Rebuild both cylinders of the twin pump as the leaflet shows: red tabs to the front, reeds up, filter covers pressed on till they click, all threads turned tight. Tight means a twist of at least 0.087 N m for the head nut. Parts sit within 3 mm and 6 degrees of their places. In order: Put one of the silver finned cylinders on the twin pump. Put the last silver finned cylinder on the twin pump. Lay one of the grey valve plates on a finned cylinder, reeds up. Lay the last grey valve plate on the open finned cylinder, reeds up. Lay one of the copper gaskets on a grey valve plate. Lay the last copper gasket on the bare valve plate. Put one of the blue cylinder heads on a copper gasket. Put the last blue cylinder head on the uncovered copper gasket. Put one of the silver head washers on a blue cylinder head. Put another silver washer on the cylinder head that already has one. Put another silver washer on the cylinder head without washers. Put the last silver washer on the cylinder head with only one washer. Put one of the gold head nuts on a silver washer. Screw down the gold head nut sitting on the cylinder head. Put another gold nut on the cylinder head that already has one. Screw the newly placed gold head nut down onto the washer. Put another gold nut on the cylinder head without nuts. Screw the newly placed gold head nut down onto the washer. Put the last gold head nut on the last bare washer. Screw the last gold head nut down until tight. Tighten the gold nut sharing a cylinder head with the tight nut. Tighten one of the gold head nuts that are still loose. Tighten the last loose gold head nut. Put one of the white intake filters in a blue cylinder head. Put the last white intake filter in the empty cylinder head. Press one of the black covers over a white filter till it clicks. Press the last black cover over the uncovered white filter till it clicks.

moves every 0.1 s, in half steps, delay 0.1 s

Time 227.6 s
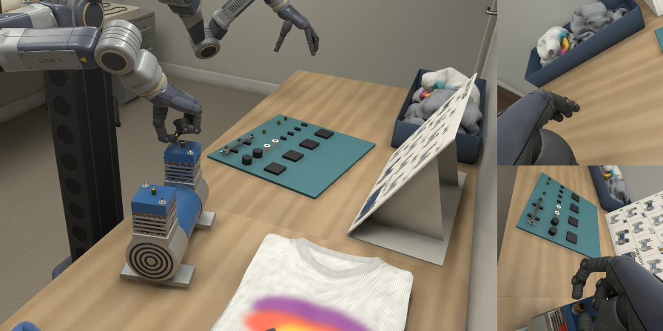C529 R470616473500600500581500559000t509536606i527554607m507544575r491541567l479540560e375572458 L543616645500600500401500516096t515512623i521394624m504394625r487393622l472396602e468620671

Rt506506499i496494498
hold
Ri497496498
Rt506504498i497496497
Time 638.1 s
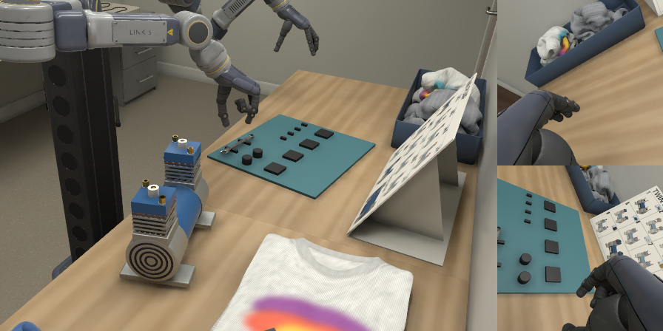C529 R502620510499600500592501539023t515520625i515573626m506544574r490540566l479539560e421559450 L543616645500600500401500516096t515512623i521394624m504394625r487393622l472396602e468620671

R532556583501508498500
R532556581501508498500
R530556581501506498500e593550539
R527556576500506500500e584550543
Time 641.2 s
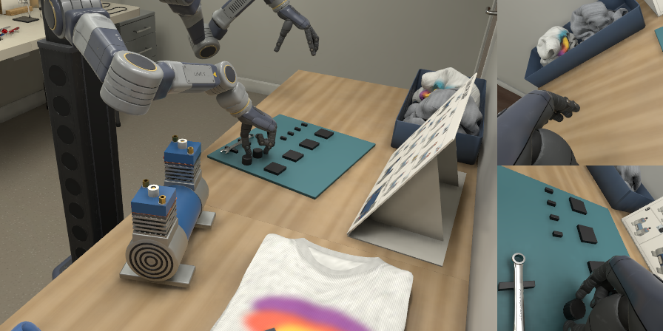C529 R513653540500600500595500530014t515526625i515567626m506544574r490540566l479539560e451583464 L543616645500600500401500516096t515512623i521394624m504394625r487393622l472396602e468620671

Rt500505500i500494500
Rt500505500i501493500
Rt500504498i501494498r500500499
Rt500510497i501490496m500500498r500500497l500500498
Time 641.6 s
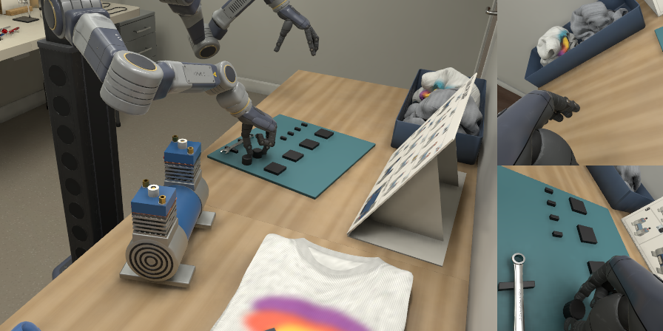C529 R513653540500600500595500530012t515528625i516564626m506544574r490540566l479539560e451583464 L543616645500600500401500516096t515512623i521394624m504394625r487393622l472396602e468620671

Rt501515495i502485495m500500497
Rt502516496m500500497r500500497l500500497
Rm500500497r500500497
Rm500500497l501500498
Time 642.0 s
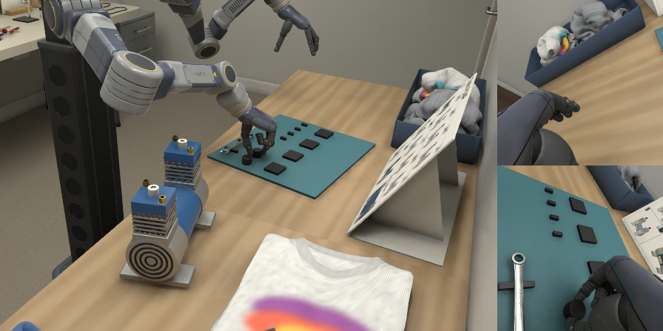C529 R513653540500600500595500530010t515528624i516563626m506544571r491540563l479539557e451583464 L543616645500600500401500516096t515512623i521394624m504394625r487393622l472396602e468620671

Rm500500497r500500497l501501498
hold
Rm500500497r500500497l500500498
R498496499
R497480497m500500497r499501497l500500498
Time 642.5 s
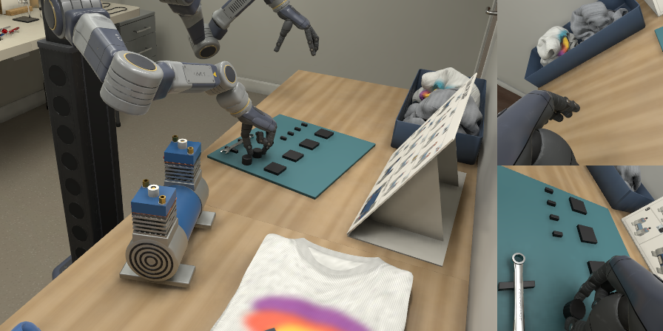C529 R513653540500600500595500530010t515529624i516563626m507544567r491540559l479540554e451583464 L543616645500600500401500516096t515512623i521394624m504394625r487393622l472396602e468620671

R492460490
R480444468498496499500m500501497l500501498
R467436444498492499500e447432459
R460436431500490500500e426424453
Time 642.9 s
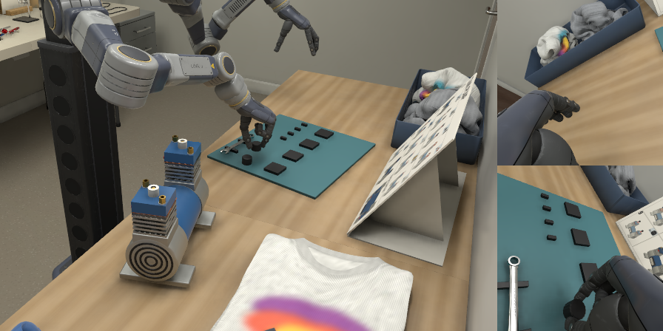C529 R511644535500600499595500532011t515529624i516563626m507545563r490541557l479541552e444573458 L543616645500600500401500516096t515512623i521394624m504394625r487393622l472396602e468620671

R457438427502490501500r500502499l500501499e413426460 Le502500501
R456440426502490501500e406428471
R457440427500490500500e400430478
R457440427500490500500
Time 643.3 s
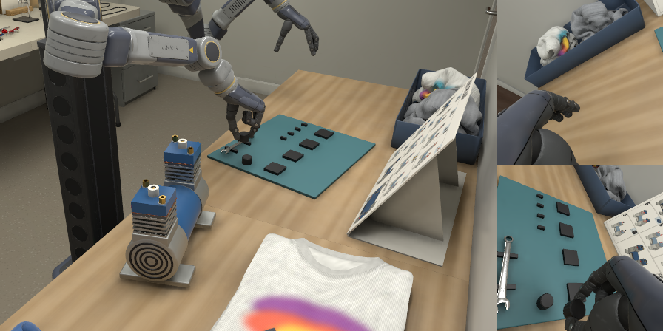C529 R502630519501600500592499539011t515529624i516563626m507545563r490542556l478542551e424557451 L543616645500600500401500516096t515512623i521394624m504394625r487393622l472396602e468620671

R458440425499490502500
R458442425499490502500
R458442425502488501500
R456444424502488501500
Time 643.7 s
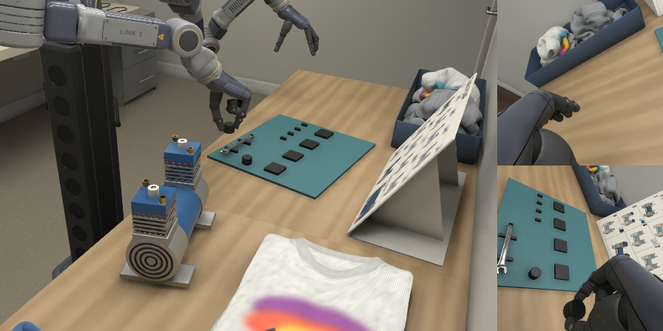C529 R493617502501600499589500546011t515529624i516563626m507545563r490542556l478542551e401554451 L543616645500600500401500516096t515512623i521394624m504394625r487393622l472396602e468620671

R457446422499490502500e425514511
R455454420499490502500e434514514
R454464417499488502500e447522513
R450478414499488502500e453530512
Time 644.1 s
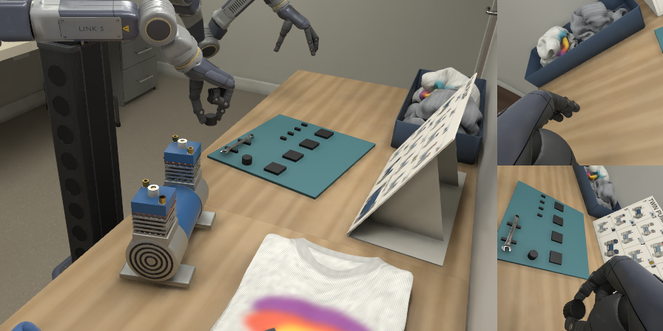C529 R483606485501600500585499553011t515529624i516563626m507545563r490542556l478542551e385558454 L543616645500600500401500516096t515512623i521394624m504394625r487393622l472396602e468620671

R452494417501490502500e460526512
R464508434501494502500
R476516456499496502500
R487512478
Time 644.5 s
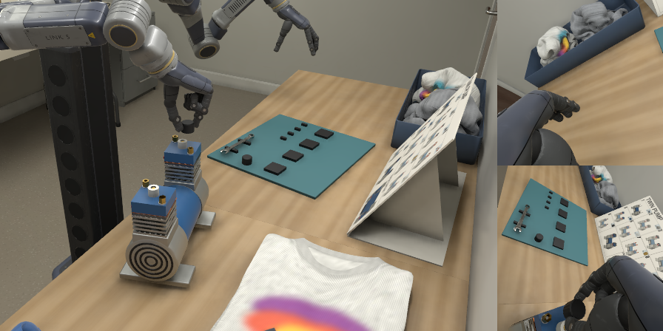C529 R474606468500600500581499558011t515529624i516563626m507545563r490542556l478542551e378563456 L543616645500600500401500516096t515512623i521394624m504394625r487393622l472396602e468620671

hold
hold
hold
hold
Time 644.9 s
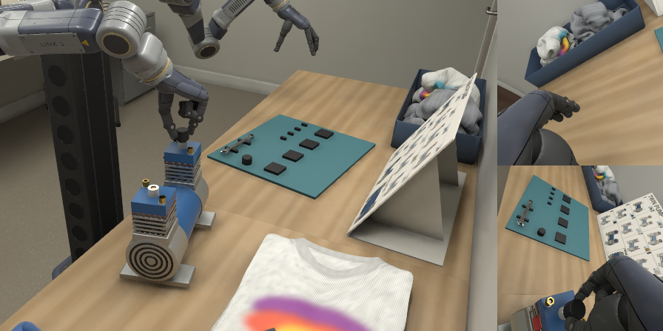C529 R474607467500600500581500559011t515529624i516563626m507545563r490542556l478542551e378564456 L543616645500600500401500516096t515512623i521394624m504394625r487393622l472396602e468620671

hold
hold
R499500504
hold
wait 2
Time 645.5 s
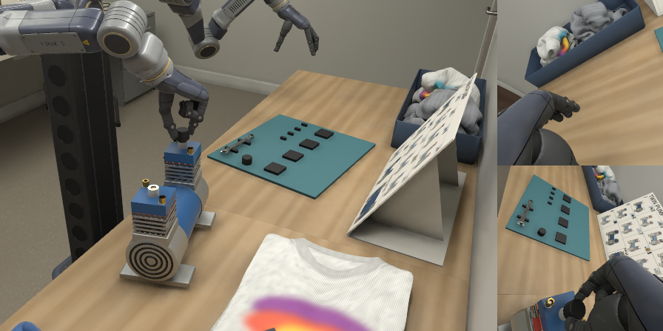C529 R474607468500600500581500559011t515529624i516563626m507545563r490542556l478542551e378563456 L543616645500600500401500516096t515512623i521394624m504394625r487393622l472396602e468620671

R498504501t503515496r500501500
R498510501
R498510501
R498508501
R498506501
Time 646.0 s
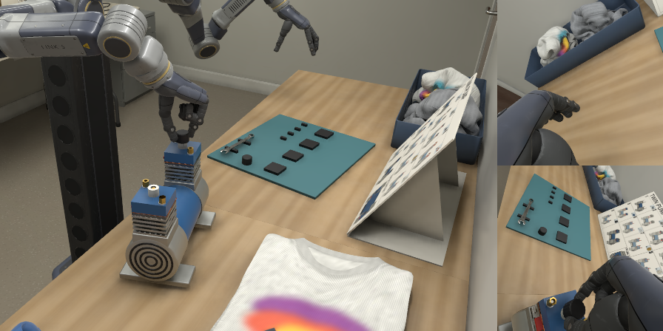C529 R474609468500600500581500559011t516529624i516563626m507545563r490543556l478542551e378565456 L543616645500600500401500516096t515512623i521394624m504394625r487393622l472396602e468620671

hold
hold
hold
R498506501t502523492i503478491m500500501
R498512501t503531487i505470486
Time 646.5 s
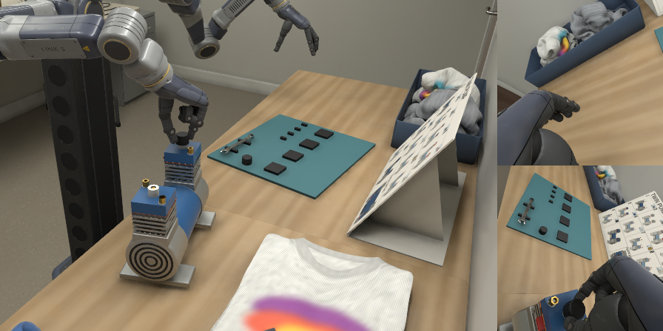C529 R474609468500600500581500559011t516529624i515563626m507545563r490543556l478542551e378565456 L543616645500600500401500516096t515512623i521394624m504394625r487393622l472396602e468620671

R498514499t503532487i506470486
R500512500t503532487i506469486
R498512501m500500499e500500500
R498516501e500502500
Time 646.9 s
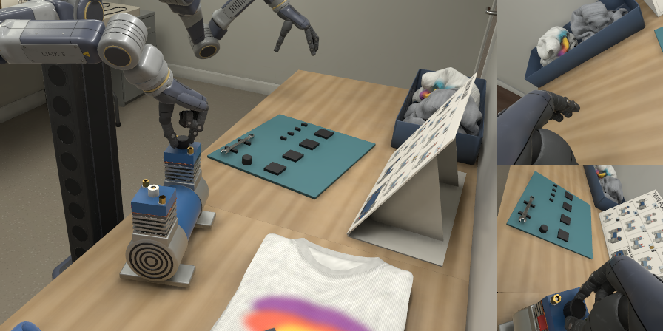C529 R474612468500600500581500558010t516529624i515563625m507545563r490543556l478542551e378566456 L543616645500600500401500516096t515512623i521394624m504394625r487393622l472396602e468620671

R498522501e500506500
R498528501
R498530501
R496534501
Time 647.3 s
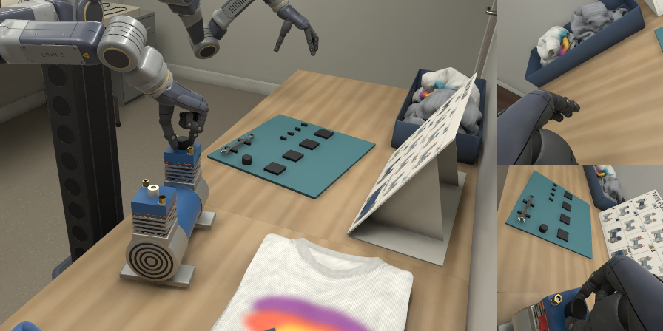C529 R474612468501600500581499558010t516529624i515562625m507545562r490543556l478542551e378567456 L543616645500600500401500516096t515512623i521394624m504394625r487393622l472396602e468620671

R496534499
R496532499
R496524499
R496514499
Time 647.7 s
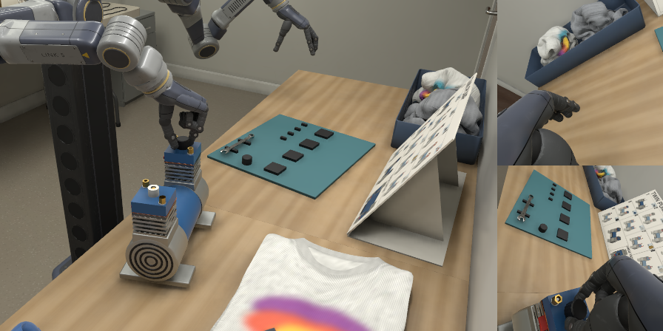C529 R474612468501600499581499558010t515529624i515562625m507545562r490543556l478542551e378567456 L543616645500600500401500516096t515512623i521394624m504394625r487393622l472396602e468620671

R496504499
R496496501
R496496501
hold
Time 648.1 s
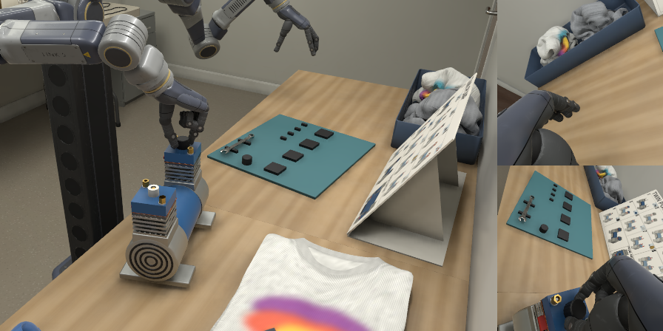C529 R474612468500600500581500559010t516529624i515562625m507545562r490543556l478542551e378567456 L543616645500600500401500516096t515512623i521394624m504394625r487393622l472396602e468620671

hold
R498498501
Rt502525491i505475490
Rt500509498i501491498
Rt500499500i500501500
Rt500498500i500502500
Rt500497500i500503500
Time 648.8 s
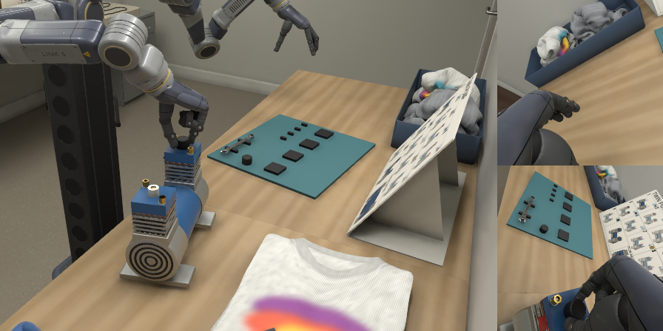C529 R474612468500600500581500559014t515527624i515566626m507545562r490543556l478542551e378566456 L543616645500600500401500516096t515512623i521394624m504394625r487393622l472396602e468620671

Rt500496500i500503500
Rt500493500i500508500m500499505r500498503l500498504
Rm500499506r500497504l500499503
Rt500497500m500501507r500498507l501498506
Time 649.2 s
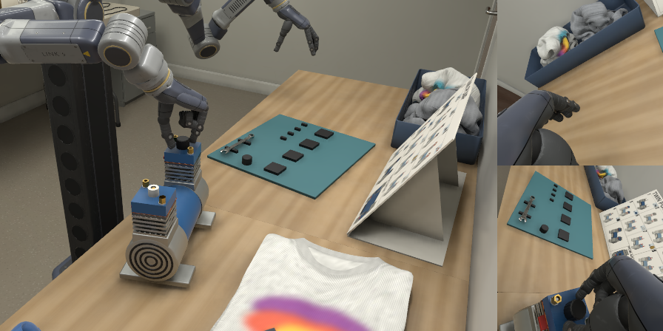C529 R474612468500600500581500559022t515521624i515572626m507544566r490541559l478540554e378566456 L543616645500600500401500516096t515512623i521394624m504394625r487393622l472396602e468620671

Ri500501500m500500506l501500503
R498494501m500500505r500499503l500500503
R500472506m499499504r500500502l500500502e504478499
R506452516r500500502e511468497
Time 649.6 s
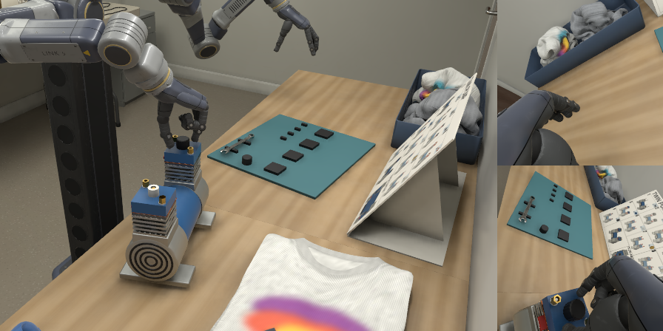C529 R474609468500600500581500558024t515520624i515573626m506544573r490540564l478540557e378564456 L543616645500600500401500516096t515512623i521394624m504394625r487393622l472396602e468620671

R522452543500498500500m500500501r500500502e523466492
R537466572l500500501e541470486
R544492584500498500500r500500501e548478484
R543518586501496498500e552486485
